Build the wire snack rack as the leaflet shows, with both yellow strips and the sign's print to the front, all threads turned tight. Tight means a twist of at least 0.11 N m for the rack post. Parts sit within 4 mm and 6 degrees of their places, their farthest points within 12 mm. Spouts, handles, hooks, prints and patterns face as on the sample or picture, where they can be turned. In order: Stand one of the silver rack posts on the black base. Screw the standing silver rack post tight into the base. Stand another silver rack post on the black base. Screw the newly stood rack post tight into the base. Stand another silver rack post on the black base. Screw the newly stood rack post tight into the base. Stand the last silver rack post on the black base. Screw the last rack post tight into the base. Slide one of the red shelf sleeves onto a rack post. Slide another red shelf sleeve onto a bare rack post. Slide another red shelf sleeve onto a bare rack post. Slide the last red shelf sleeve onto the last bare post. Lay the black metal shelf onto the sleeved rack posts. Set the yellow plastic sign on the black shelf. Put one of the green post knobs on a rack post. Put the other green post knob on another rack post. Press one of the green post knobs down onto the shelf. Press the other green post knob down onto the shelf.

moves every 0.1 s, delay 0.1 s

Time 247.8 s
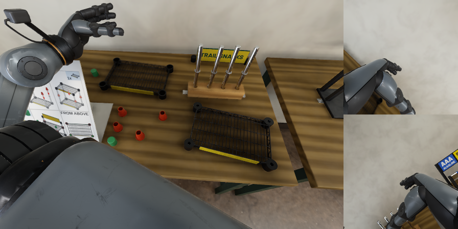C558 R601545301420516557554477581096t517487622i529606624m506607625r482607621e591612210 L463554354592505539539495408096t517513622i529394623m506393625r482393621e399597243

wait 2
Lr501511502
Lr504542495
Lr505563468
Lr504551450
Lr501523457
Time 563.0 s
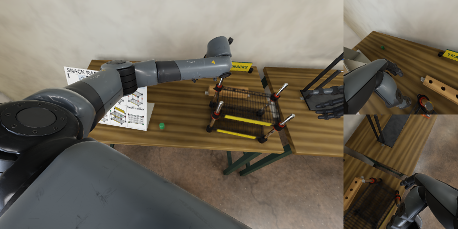C558 R633611329435570528571570490096t517487622i529606623m506607625r482607621e616579234 L543641390538593500570471435063t517488624i526421625m506396625r482396621e461581332

R512463458511497499500 L472508541509523515500t500501500e493488506
R512465456517496498500 L472509542508524515500t501492499i500505499m500505500r500501500e496490505
R511467455523495497500 L475509539506523514500t500501500i500502500m500502500r500502500e498492503
R509468454527495495500 L476507536504521512500t500499500m500506500r501507500
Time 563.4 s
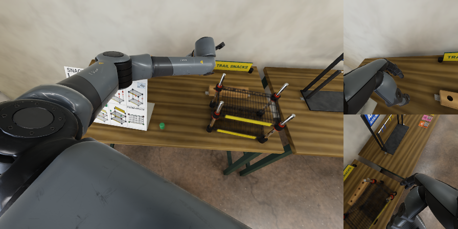C558 R637597313435566538573568506096t517487622i529606623m506607625r482607621e618580217 L533646406520598501549491414054t517483624i526425624m506399625r482396621e460578334

R508468453529495492500 L481506528502516509500t500499500m500510500r501512500
R508468453529497489500 L488504518501511506500t500499500m500511500r501512500
R508469454529498486500 L495502509t500499500m500511500r501511500
R509470454528499484500 L498500503501501501500t500499500m500512500r501512500
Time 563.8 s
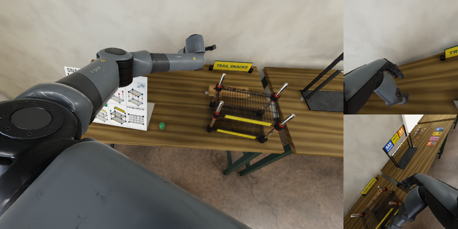C558 R641581292443552563582542539096t517487622i529606623m506607625r482607621e605591186 L526648418508600500530498405049t517483624i526425625m506411625r484411621e462576336

R509471455526501483500 Lm500512500r501512500
R508474459523502483500 Li500502500m500504500r501510500
R505481468518502486500 Lt501484497i499510498m500502499
R503487480512501490500 Lt499500500i500499500m500503500r500502500
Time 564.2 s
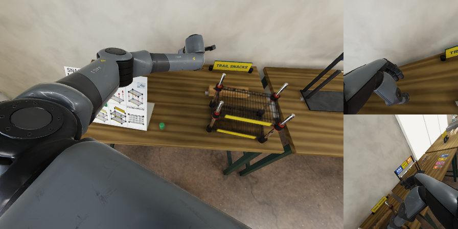C558 R644569276456541580589506546096t517487622i529606623m506607625r482607621e589603178 L526648418508600501530499405038t517478623i526428624m506420625r485424621e461576336

R502494491506501495500 L500501501t500497500i500501500m500504500r500501500
Lt499508501i500495501m500504500
R501501500
hold
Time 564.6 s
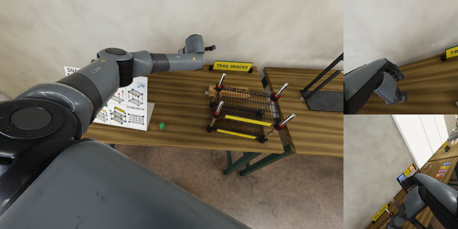C558 R645568273458539582589500545096t517487622i529606623m506607625r482607621e586605178 L526648418508600501530499405038t517480623i526426625m506424625r485424621e461576335

hold
Lt500504501i500495501m500498501r500501499
Lt500513502i501485502m500490502r501514494
Lt500523500i502475500m500479501r502529478
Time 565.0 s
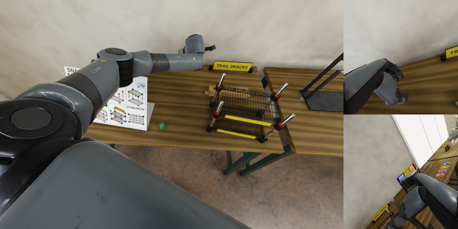C558 R645568273458539582589500545096t517487622i529606623m506607625r482607621e586605178 L526648418508600501530499405050t516486625i527419626m506421626r485429619e462576335

Lt501525497i502476497m500474499r502532459
Lt501519497i502484497m500479498r501519456
Lr500506471
Lt500504499
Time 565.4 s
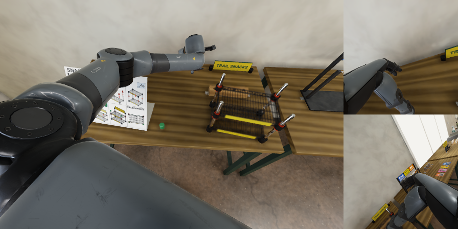C558 R645568273458539582589500545096t517487622i529606623m506607625r482607621e586605178 L526648418508600501530499405096t517512622i529394623m506394625r487460571e461576335

Lr500500496
Lr500500498
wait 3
B501500499
B507500489
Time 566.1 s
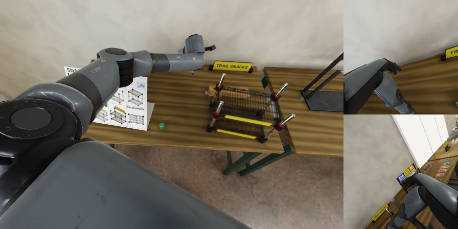C558 R645568273458539582589500545096t517487622i529606623m506607625r482607621e586605178 L526648418508600501530499405096t517513622i529394623m506393624r487460567e461576335

B517500471
R502501501 L503501501 B527499452
L506503502 B534498440
L507503502 B537498438
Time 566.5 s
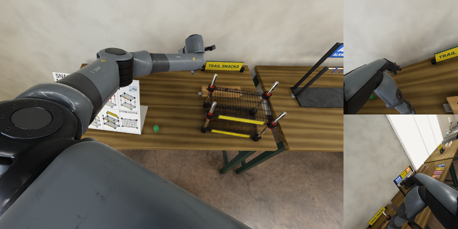C558 R645567273458539582589500545096t517487622i529606623m506607625r482607621e588605178 L526648418508600501530499405096t517513622i529394623m506393624r487460567e467576339

B534498445
B527499457
L496497497 B517499472
L494496497 B508500490
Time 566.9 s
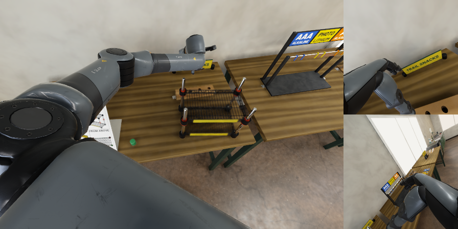C558 R645568273458539582589501545096t517487622i529606623m506607625r482607621e585605176 L526649417507600501530499405096t517513622i529394623m506393624r487460567e460576334

R495497498 L494497497 B508500500
R497498500 B519500503
B533500502
B544500501
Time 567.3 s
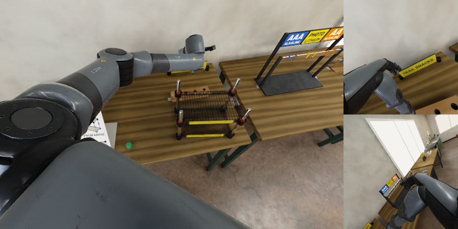C558 R645567274458538582589499545096t517487622i529606623m506607625r482607621e588605180 L526647418508600502530499405096t517513622i529394623m506393624r487460567e463576338

B552500500
B557500500
B559500500
B558500500
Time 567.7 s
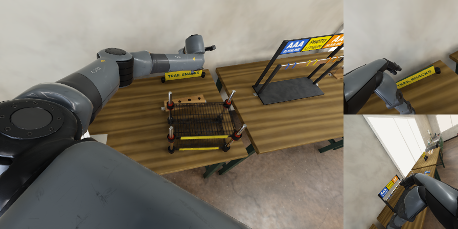C558 R645568273458539582589500545096t517487622i529606623m506607625r482607621e587605180 L525648417508600501530499405096t517513622i529394623m506393624r487460567e462576337

B553500499
B545500499
B536500500
B524500500
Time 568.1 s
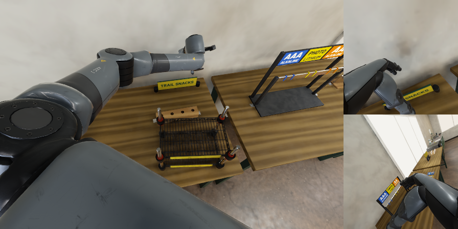C558 R645568273458539582589500545096t517487622i529606623m506607625r482607621e587605178 L525649417508600501530499405096t517513622i529394623m506393624r487460567e462576336

B511500500
hold
hold
hold
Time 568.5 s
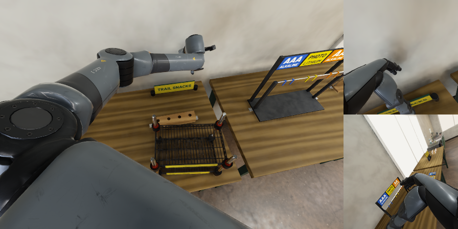C558 R645568273458539582589500545096t517487622i529606623m506607625r482607621e586605178 L526648417508600501530499405096t517513622i529394623m506393624r487460567e461576335

hold
hold
hold
hold
